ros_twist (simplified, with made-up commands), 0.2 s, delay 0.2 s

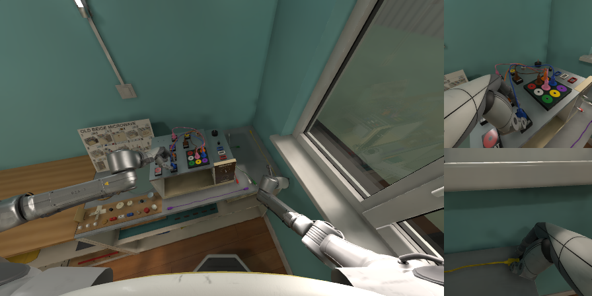R 617 -366 776, 57 -9 -82, -16 -99 0, 1, tips 16 36 134, 19 58 136, 7 47 75, -11 44 67. L 551 247 1040, 2 -45 -89, -100 0 -2, 15, tips 15 -29 134, 16 -73 135, 7 -47 80, -11 -43 72. Base. Head 0 49. Camera 132 2 1636, 66 0 -75, 0 -100 0

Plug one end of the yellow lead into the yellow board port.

right_twist: {linear: {x: 0.000, y: 0.000, z: 0.000}, angular: {x: 0.00, y: 0.00, z: 0.00}}
right_gripper: {position: 0.000}
right_thumb: {thumb_x: 0.000, thumb_y: 0.000, thumb_z: 0.000}
right_index: {index_x: 0.000, index_y: 0.000, index_z: 0.000}
right_middle: {middle_x: 0.000, middle_y: 0.000, middle_z: -0.006}
right_ring: {ring_x: 0.000, ring_y: 0.005, ring_z: -0.005}
left_twist: {linear: {x: 0.002, y: 0.004, z: 0.036}, angular: {x: 0.00, y: 0.00, z: 0.00}}
left_gripper: {position: 0.015}
left_thumb: {thumb_x: 0.000, thumb_y: 0.000, thumb_z: 0.000}
left_index: {index_x: 0.000, index_y: 0.000, index_z: 0.000}
left_middle: {middle_x: 0.000, middle_y: 0.000, middle_z: 0.000}
left_ring: {ring_x: 0.000, ring_y: 0.000, ring_z: 0.000}
cmd_vel: {linear: {x: 0.000, y: 0.000}, angular: {z: 0.00}}
head: {pan: 0.00, tilt: 0.00}
